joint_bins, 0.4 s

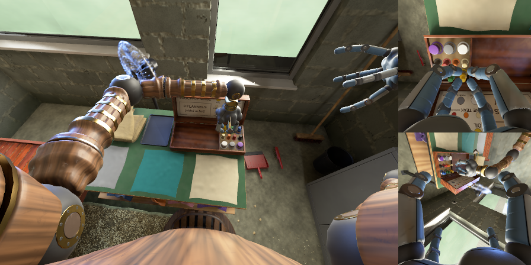R joints 69 57 -37 87 107 -115 -21, 609 -504 1322, 17 81 -56, 67 33 67, 195, tips 0 -109 179, 110 0 179, 0 110 179, -110 0 179. L joints 13 73 -97 94 72 -84 38, 598 -113 984, 0 -1 -100, -70 71 0, 25, tips 0 22 179, 21 0 179, 0 -22 179, -22 0 179. Torso joints 477. Camera 106 -1 1707, 53 4 -85, 7 -100 0

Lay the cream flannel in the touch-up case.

136 129 114 135 128 133 126 251 128 130 128 127 128 128 128 125 128 130 128 128 133 127 126 136 126 128 131 35 128 129 128 129 128 128 128 128 128 128 128 128 130
